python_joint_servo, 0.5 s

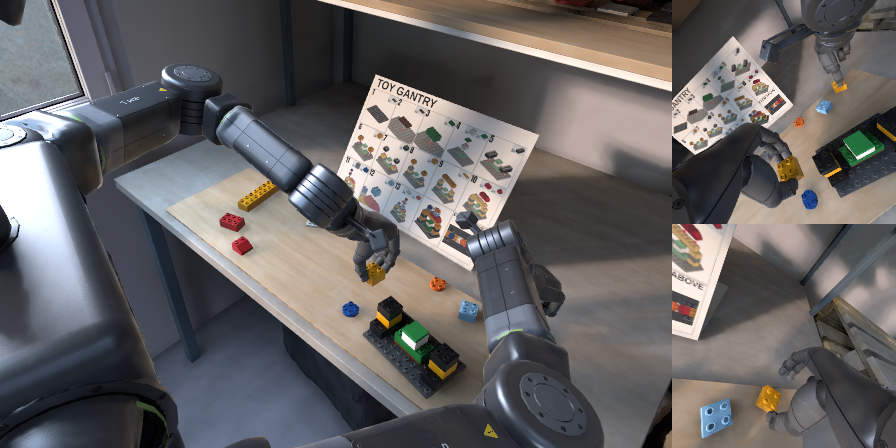R joints 71 11 -84 58 37 -65 70, 647 -65 60, 1 0 -100, 98 -21 1, 53, tips 15 13 125, 24 81 125, 6 81 125, -9 40 65, -22 40 59. L joints 82 37 -98 116 41 -81 92, 458 112 122, -1 0 -100, -99 -10 1, 26, tips 15 -24 124, 24 -65 125, 6 -66 125, -10 -42 56, -22 -42 51. Torso joints 351. Base. Camera 73 -343 705, 43 64 -63, 83 -56 0
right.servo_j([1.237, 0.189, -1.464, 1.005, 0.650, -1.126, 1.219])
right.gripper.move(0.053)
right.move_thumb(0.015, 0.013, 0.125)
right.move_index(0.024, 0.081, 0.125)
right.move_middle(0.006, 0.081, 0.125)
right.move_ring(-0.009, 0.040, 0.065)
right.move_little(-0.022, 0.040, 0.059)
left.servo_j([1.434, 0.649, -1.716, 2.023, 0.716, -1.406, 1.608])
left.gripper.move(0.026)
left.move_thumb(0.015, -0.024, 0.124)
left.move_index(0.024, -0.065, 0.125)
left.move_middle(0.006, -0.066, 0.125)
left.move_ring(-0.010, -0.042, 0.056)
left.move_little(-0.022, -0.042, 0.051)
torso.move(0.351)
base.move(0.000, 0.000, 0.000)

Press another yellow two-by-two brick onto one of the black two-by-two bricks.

right.servo_j([1.235, 0.190, -1.464, 1.005, 0.649, -1.125, 1.220])
right.gripper.move(0.054)
right.move_index(0.024, 0.082, 0.125)
right.move_ring(-0.009, 0.040, 0.066)
right.move_little(-0.021, 0.040, 0.058)
left.servo_j([1.395, 0.507, -1.727, 1.928, 0.678, -1.399, 1.627])
left.gripper.move(0.012)
left.move_thumb(0.017, -0.048, 0.117)
left.move_index(0.022, -0.054, 0.122)
left.move_middle(0.006, -0.055, 0.121)
left.move_ring(-0.010, -0.042, 0.057)
torso.move(0.352)
